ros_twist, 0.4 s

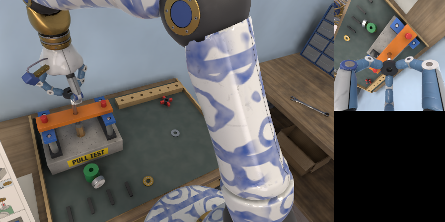R 522 199 1022, -1 -1 -100, 98 18 -1, 32, tips 0 -24 132, 20 12 131, -21 11 131. Base. Camera 42 229 1453, 56 -40 -73, -47 -88 11

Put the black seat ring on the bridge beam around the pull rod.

twist: {linear: {x: 0.000, y: 0.000, z: -0.027}, angular: {x: 0.00, y: 0.00, z: 0.00}}
gripper: {position: 0.017}
thumb: {thumb_x: 0.000, thumb_y: 0.000, thumb_z: 0.000}
index: {index_x: 0.000, index_y: 0.000, index_z: 0.000}
middle: {middle_x: 0.000, middle_y: 0.000, middle_z: 0.000}
cmd_vel: {linear: {x: 0.000, y: 0.000}, angular: {z: 0.000}}
